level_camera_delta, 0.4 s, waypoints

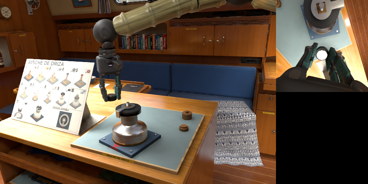R -116 275 808, 0 100 0, -94 0 -33, 37. Base. Camera 435, -2 32 95, 100 5 0

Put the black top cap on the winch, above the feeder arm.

R533474455500426499490 B500500500
